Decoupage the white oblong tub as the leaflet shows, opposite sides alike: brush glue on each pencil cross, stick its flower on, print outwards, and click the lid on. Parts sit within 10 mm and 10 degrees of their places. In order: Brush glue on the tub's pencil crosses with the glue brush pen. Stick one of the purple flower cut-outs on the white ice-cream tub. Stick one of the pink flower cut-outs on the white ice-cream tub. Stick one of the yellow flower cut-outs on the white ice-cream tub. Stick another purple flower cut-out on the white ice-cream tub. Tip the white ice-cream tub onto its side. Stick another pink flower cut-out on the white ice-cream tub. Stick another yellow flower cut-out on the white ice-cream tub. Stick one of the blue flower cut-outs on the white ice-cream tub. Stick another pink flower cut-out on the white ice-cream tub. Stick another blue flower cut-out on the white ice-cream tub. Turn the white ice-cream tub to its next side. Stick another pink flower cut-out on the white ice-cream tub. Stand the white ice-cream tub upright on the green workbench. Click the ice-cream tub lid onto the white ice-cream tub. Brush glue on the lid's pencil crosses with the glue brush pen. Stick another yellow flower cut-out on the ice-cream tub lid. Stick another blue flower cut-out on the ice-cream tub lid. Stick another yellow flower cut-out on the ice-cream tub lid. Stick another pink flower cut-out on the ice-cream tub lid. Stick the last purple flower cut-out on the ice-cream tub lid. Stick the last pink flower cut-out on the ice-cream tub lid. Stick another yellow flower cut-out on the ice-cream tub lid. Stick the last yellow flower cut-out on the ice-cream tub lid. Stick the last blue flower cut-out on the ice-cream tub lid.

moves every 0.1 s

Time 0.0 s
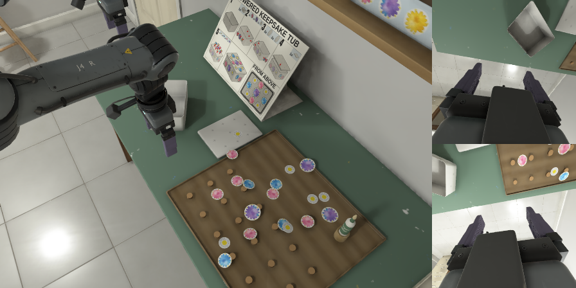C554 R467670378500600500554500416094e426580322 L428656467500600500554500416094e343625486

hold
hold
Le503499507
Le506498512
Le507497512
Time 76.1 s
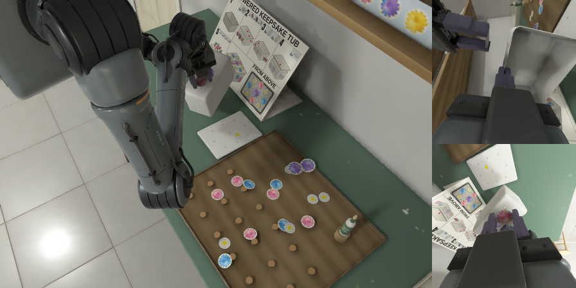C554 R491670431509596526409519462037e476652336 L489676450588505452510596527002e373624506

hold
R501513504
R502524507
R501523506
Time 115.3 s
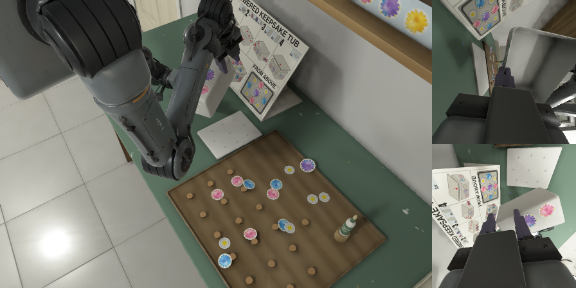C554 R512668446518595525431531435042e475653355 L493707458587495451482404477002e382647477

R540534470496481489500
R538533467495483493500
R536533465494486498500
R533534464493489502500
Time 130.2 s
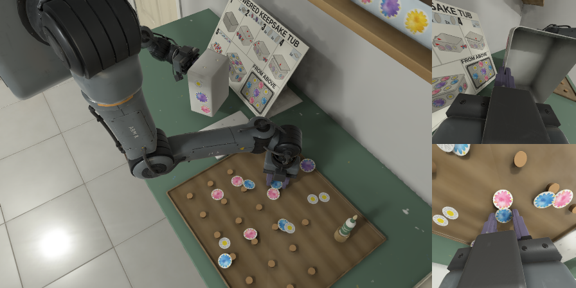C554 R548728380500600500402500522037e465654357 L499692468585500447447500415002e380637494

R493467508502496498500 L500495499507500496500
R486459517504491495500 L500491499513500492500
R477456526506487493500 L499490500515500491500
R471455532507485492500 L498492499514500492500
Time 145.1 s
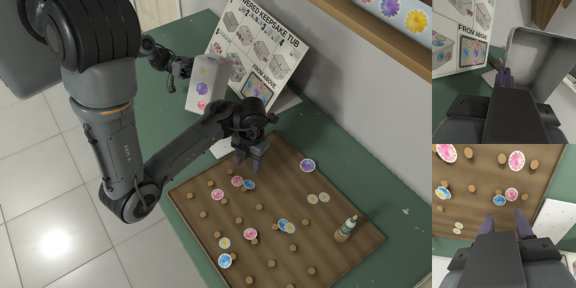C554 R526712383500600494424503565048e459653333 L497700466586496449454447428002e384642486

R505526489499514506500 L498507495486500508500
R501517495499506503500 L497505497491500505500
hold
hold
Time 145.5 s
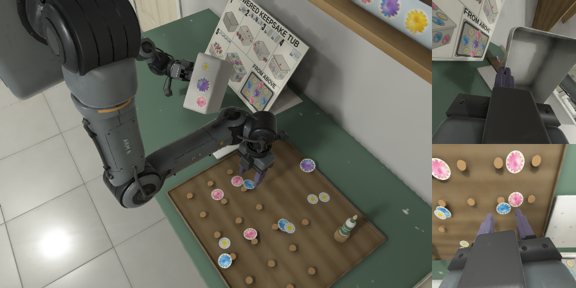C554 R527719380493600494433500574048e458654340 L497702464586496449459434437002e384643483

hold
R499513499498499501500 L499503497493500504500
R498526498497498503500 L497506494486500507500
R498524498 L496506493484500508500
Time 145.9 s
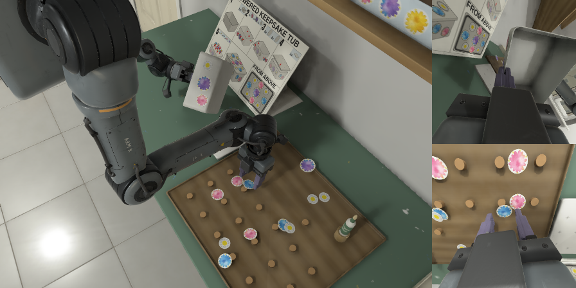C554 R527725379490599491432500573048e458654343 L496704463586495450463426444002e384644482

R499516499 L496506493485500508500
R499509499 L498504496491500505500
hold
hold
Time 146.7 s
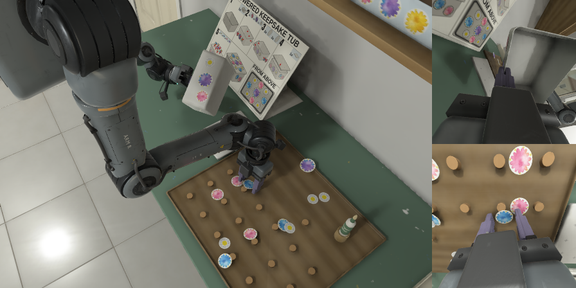C554 R527730379490599490431501573048e458654346 L495705461587495450469416455002e384645480

R500500500
hold
hold
hold
hold
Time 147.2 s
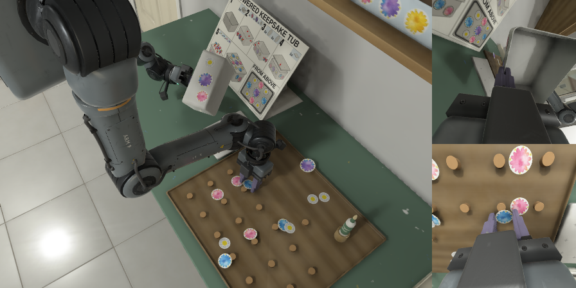C554 R527730379490599490431500573037e458654346 L495705461587495450469416455002e384645480

R501490501
R502478503500499499500 L499500499499500501500
R500468509502492497500e500498477 L498502496493500504500
R497465516505485495500e495497477 L496504493486500507500
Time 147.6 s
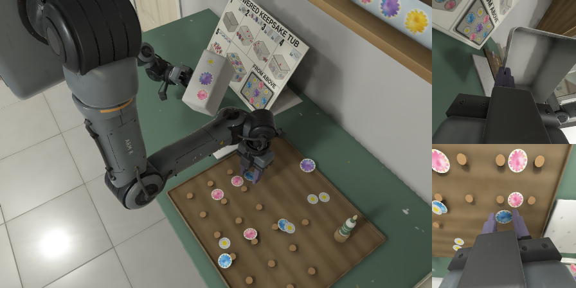C554 R527719382495600492425502567037e459654339 L495706460587495451473412462002e384646479

R496473515505486494500e495498485 L495504492484500508500
R497483512504489495500e495498491 L496503492484500509500
R497487512503489496500e494498494 L496502492484500509500e494502496
R496487512503489496500 L495502491484501509500
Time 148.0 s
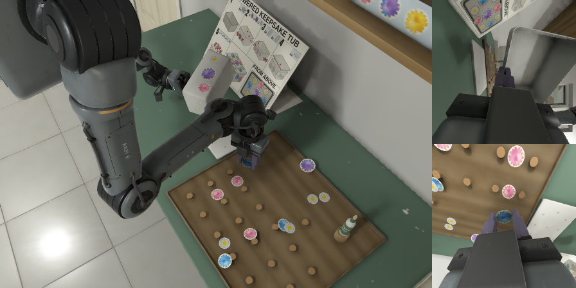C554 R525711387504600497415504552037e457653334 L493707456587495452486402485002e382647476

R496486511503489495500 L495501491484500508500
R497486511504489495500 L495500491484500508500
R497487510503489496500 L495500491484500509500
R496488512503490496500 L495499492485500509500
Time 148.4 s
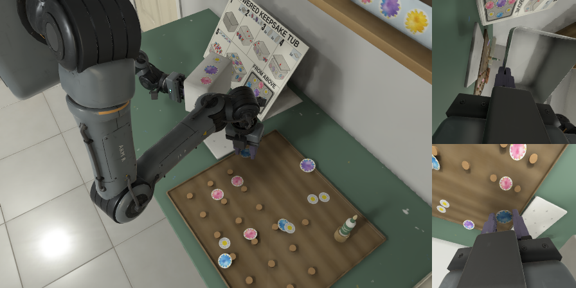C554 R523705392510599503407508537037e454652331 L490708453588495453500401510002e379649472

R497487511503490495500 L495498492485500508500
R496487511504489495500 L495498491484500508500
R495487512504489495500 L495497491484500508500
R495486513503489495500 L496496492484500508500
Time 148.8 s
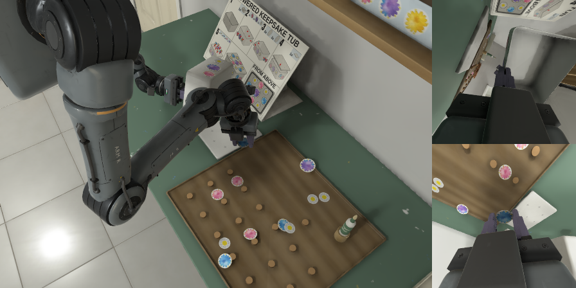C554 R521699398517598511403514522037e451651329 L488707449589496454513407534002e374650468

R496487511503489496500 L496496492484501509500
R496488510503490496500 L496495492484501509500
R493488512503490496500 L495494493484500508500
R494487512503489495500 L496494492484500508500
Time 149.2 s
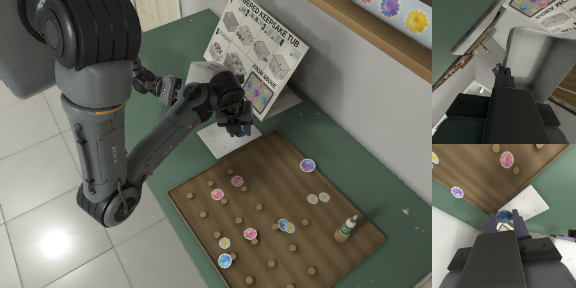C554 R519693403521596519402520506037e449651328 L486704445589497455525421556002e370651463

R494486513504489495500 L497493493485500508500
R493486513504489496500 L497492495485500509500
R492488512502489497500 L496492495484500509500
R492488512500489497500 L497492494484500508500
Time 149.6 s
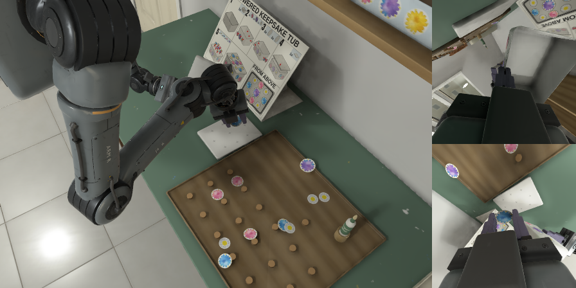C554 R516688408523594526404526492037e444650329 L485701443589498455534439571002e366652458

R491487512498488498500 L498491494484500508500
R490486513498488498500 L498491496484500508500
R490486514499488498500 L498491497484500508500
R487484516499485498500 L499491497486500508500
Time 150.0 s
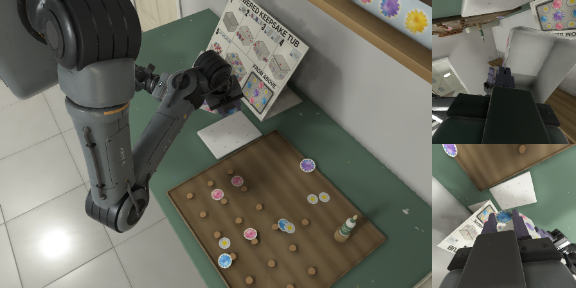C554 R511681414521594528409529471037e453651325 L484697441590499456542466585002e363652453

R478476525497477498500 L499494498491500505500
R469468534495469496500
R465465537494466496500e527507532
R464467536493466496500e515507544
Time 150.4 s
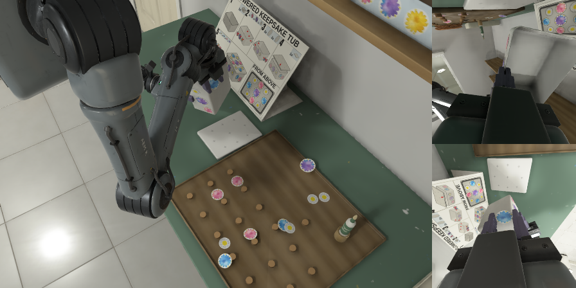C554 R498667429514595528434530431037e466653333 L484696440590499456542472586002e362652451

R469476533495471497500e506505542
R478488526496479498500e501503533
R488495514498488499500e498501519
hold
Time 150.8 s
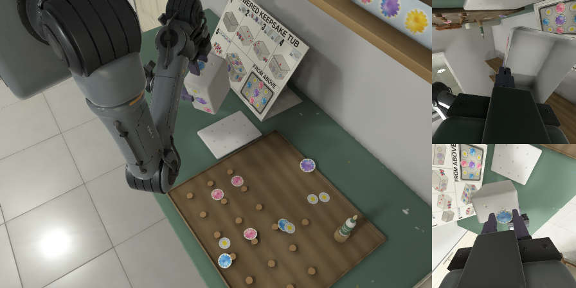C554 R490662438509596527456528415037e468654346 L483696441590499456542472586002e362652451

R499500500
hold
R500502501
R500510504500500501500
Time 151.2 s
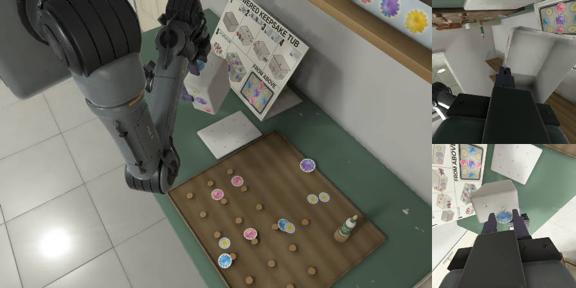C554 R489663438509596527456528415037e467654346 L484696440590499456542472586002e362652451

R500518506
R500519506
R500516505
R501513504
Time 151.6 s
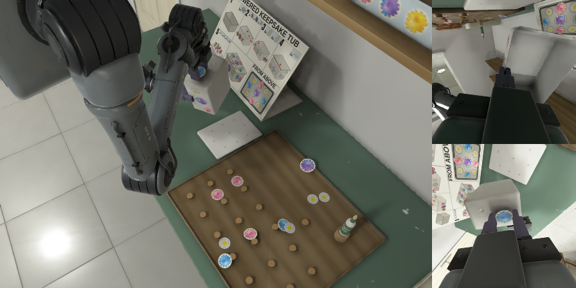C554 R489670440508596527456527415037e466654346 L483696440590499456542472586002e362652451

R501509502
R500505501
hold
hold
hold
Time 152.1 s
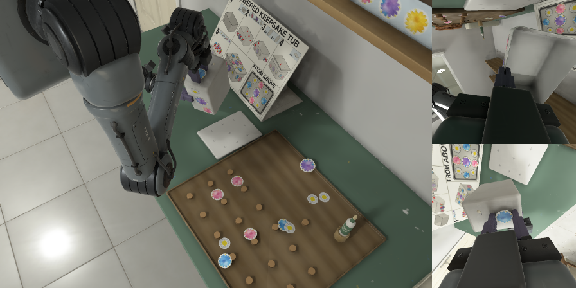C554 R490672441508596527456528415037e465654345 L483696440590499456542472586002e362652451

R500500500500500501514
R500500500500500501511
hold
hold
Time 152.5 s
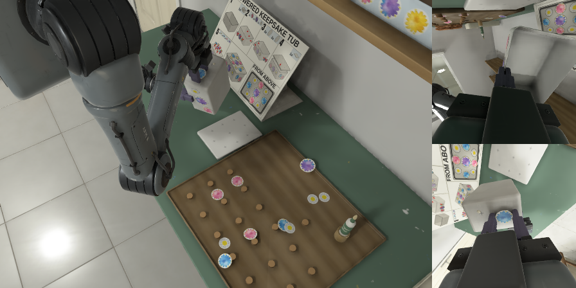C554 R490672441508596527455528415037e464654345 L483696440590500456542472586002e362652451

hold
hold
R500499500
R500497500
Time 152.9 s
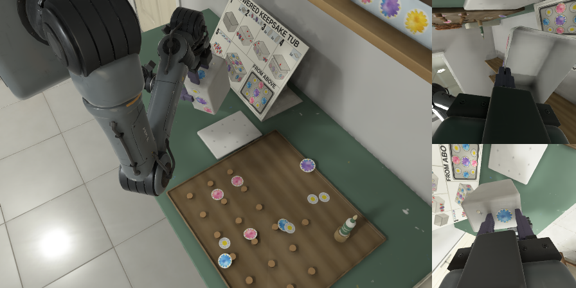C554 R489672441508596527455527415048e464654345 L484696440590499456542472586002e362652451

R497499493
R491504481
R490508480
R495508491
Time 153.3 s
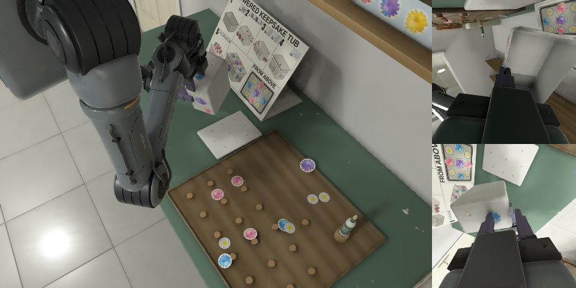C554 R487673435507596527456527415048e463654338 L483696440590499456542472586002e362652451

R499506500
hold
R500500499
R499495498
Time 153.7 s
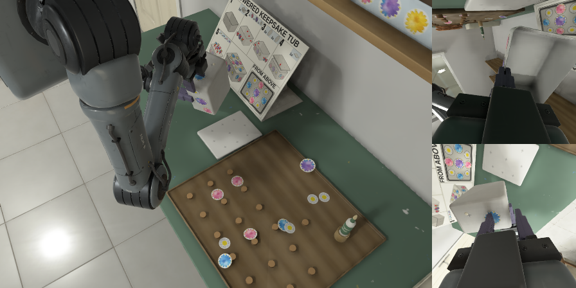C554 R486674435508596527455528415048e463654337 L483696440590500456543472586002e362652451

R503491492499501500500
R511489481499502500500
R522497471498503500500
R531512464497504500500
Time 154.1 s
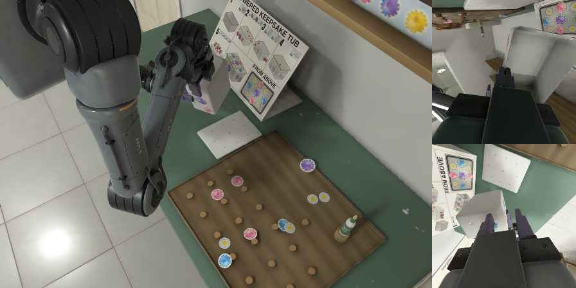C554 R493672425509596525452526416048e461653334 L484696440590499456542472586002e362652451

R536522460498504500500
R537526459498504500500
R534531459497504501500
R530536460495504501500
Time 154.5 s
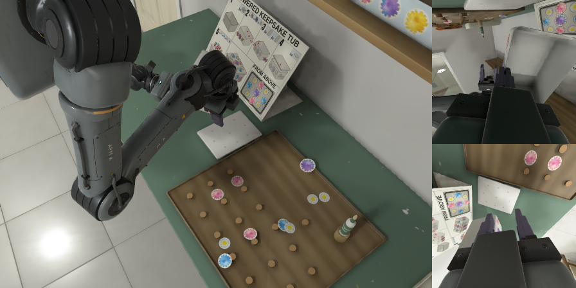C554 R509685407508597521447522418048e445651332 L483696440590499456542472586002e362652451

R524541460493503502500
R519545461491502503500
R513549464490502504500
R510551466490501504500
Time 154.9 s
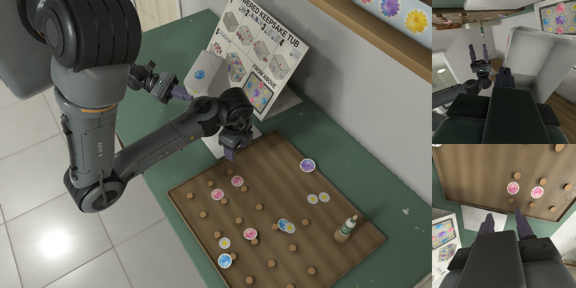C554 R516705390503600507443508418048e440651336 L483696440590499456542472586002e362652451

R507547472491501503500
R504539483495501502500
R502527491498500501500
R499512497499500500500
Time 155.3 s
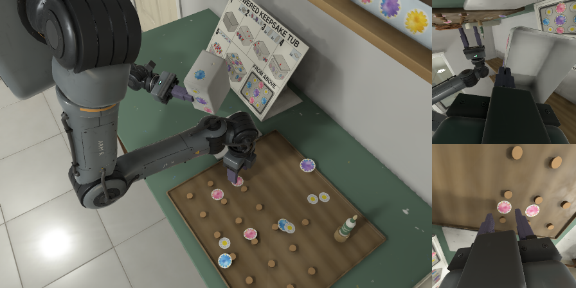C554 R518721383500600501443500418048e441651338 L483696441590499456542472586002e362652451

hold
hold
hold
R501501505501499501500
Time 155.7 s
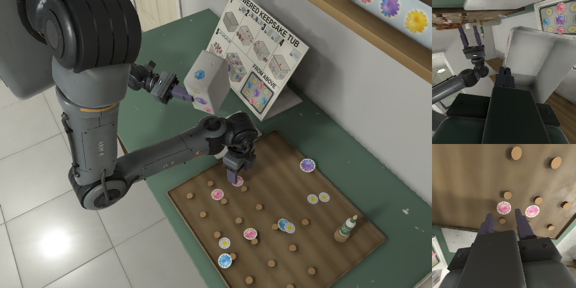C554 R518721383500600500443500418048e441651337 L483696440590499456542472586002e362652451

R502505507501498501500
R501514502500499500500
R500523494499501499500
R499522494
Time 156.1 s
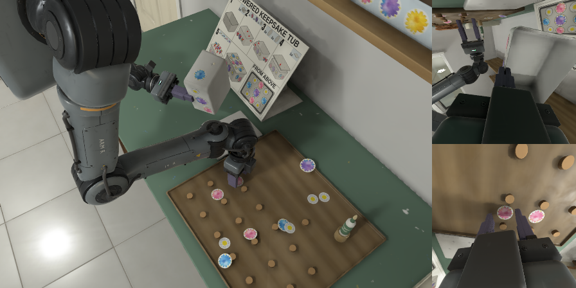C554 R518728382500600500443500418048e441652340 L483696440590499456542472586002e362652451

R500515498
R500507500
R500502500
hold
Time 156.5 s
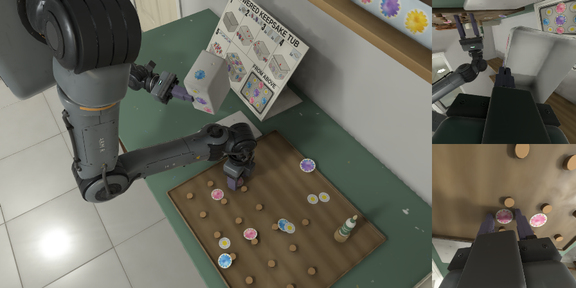C554 R518730382500600500443500418048e441652342 L484696440590499456542472586002e362652451

hold
R500502500500500500486
hold
hold
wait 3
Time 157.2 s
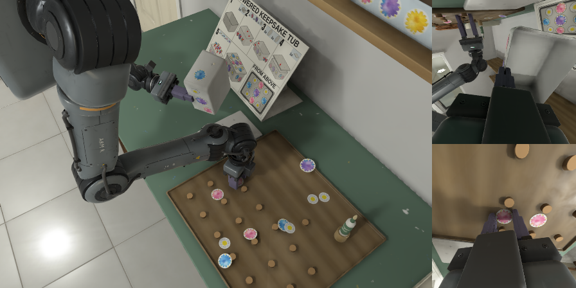C554 R518730382500600500443500418037e441652342 L484696440590499456542472586002e362652451

hold
hold
R500492500
R500482502
R500471507501498499500
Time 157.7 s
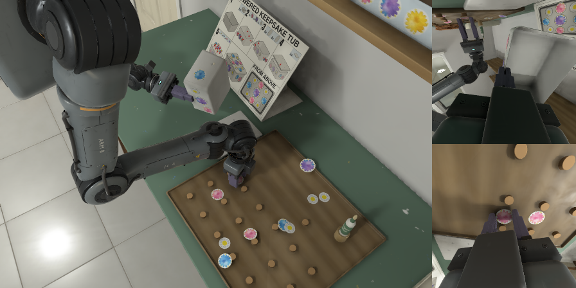C554 R518726383500600500443500418037e441652340 L483696440590499456542472586002e362652451

R500463515503495497500
R501457527505492495500
R501455536507490494500
R500455540508489493500
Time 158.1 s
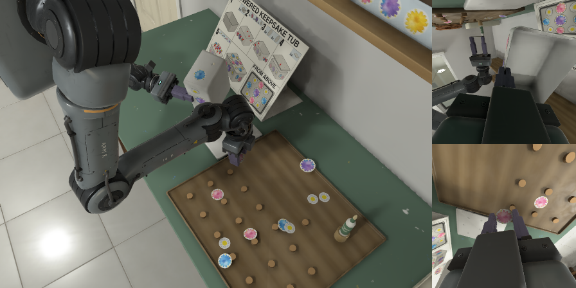C554 R518711392506600506451508413037e443651335 L483696440590499456542472586002e362652451

R498455541508488493500
R495455541507488493500e512502500
R492456541507488494500e516503503
R488458541505488497500e523505509
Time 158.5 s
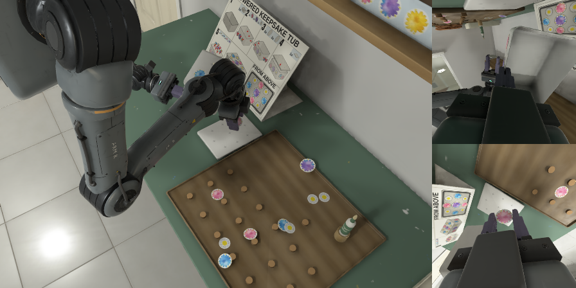C554 R516690410514597519469523408037e449652334 L483696440590499456542472586002e362652451

R485460541502488499500e527506518
R482461541500488500500e526505525
R479462540500488500500
R478463540501489500500
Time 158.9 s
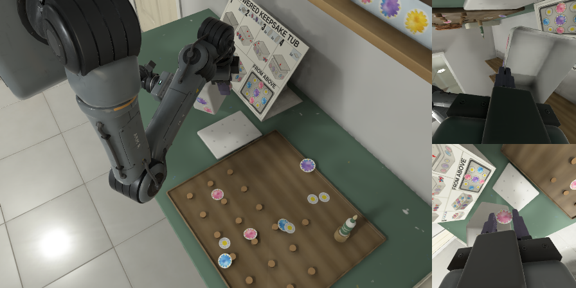C554 R509672428513596524488526404037e462654344 L484696440590499456542472586002e362652451

R478466539501489501500
R482476533500491501500
R487488526500493500500
R493495514
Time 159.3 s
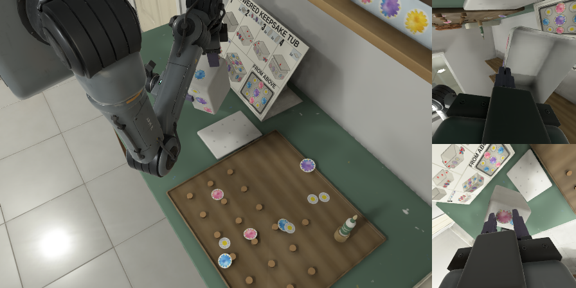C554 R500659445509596526503526404037e467654358 L484696441590499456542472586002e362652451

R498499504
R500500500501499501500
hold
R500500500500500500500
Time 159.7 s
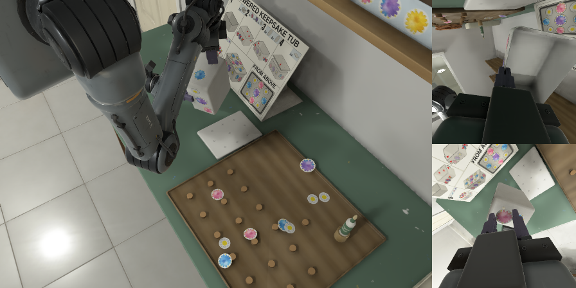C554 R499659446507596527505527404037e466654360 L483696440590499456542472586002e362652451

hold
hold
R500510503
R500519506
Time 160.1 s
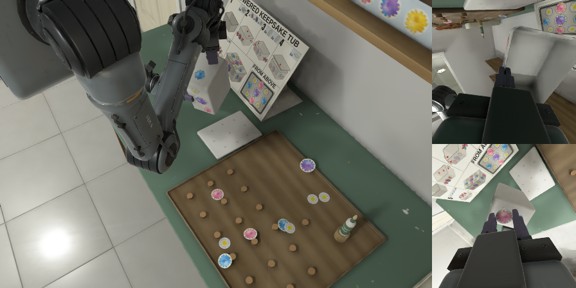C554 R499661447508596527505527404037e466654359 L484696440590499456542472586002e362652451

R500520505
R501516504
R501512504
R500509503
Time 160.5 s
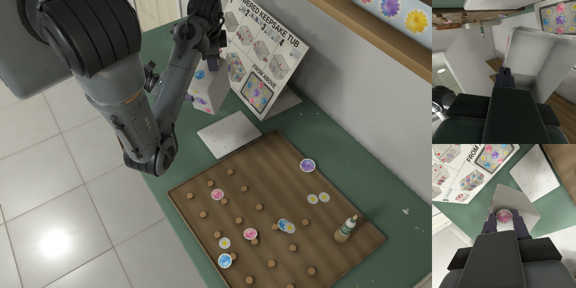C554 R500668448507596527505526404037e465654358 L483696440590499456542472586002e362652451

hold
R500501500
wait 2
R500501500500500500521
hold
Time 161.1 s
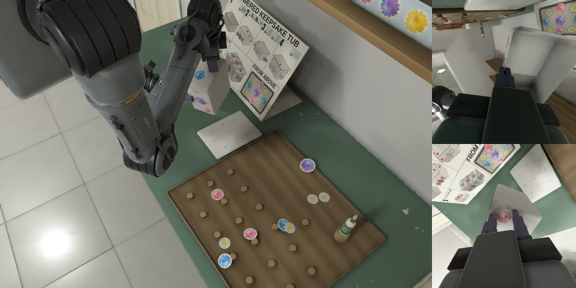C554 R500669449508596527505527404037e465654358 L483696440590500456542472586002e362652451

hold
hold
hold
hold
